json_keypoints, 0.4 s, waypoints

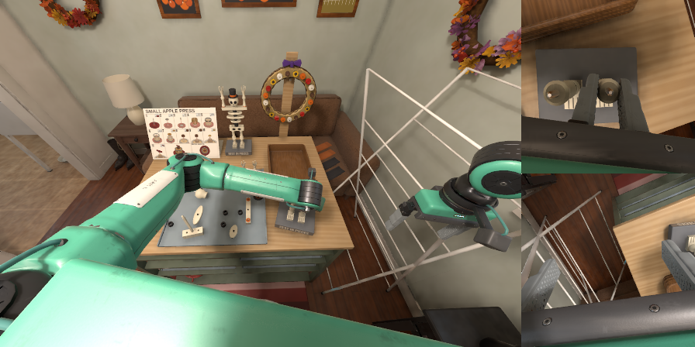R 389 -324 345, 0 0 -100, 0 100 0, 110. L 554 -94 146, 46 -12 -88, -26 -97 -1, 21. Base. Head 11 47. Camera 133 13 747, 67 13 -73, 19 -98 0
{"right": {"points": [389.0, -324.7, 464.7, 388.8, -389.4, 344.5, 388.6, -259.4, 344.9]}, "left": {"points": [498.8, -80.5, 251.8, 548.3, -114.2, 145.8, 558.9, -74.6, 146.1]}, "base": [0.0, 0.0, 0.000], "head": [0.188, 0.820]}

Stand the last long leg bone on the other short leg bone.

{"right": {"points": [388.9, -324.7, 464.6, 388.9, -389.5, 344.5, 388.7, -259.5, 344.7]}, "left": {"points": [498.6, -80.7, 252.3, 546.7, -121.6, 146.4, 560.6, -67.3, 146.6]}, "head": [0.187, 0.820]}
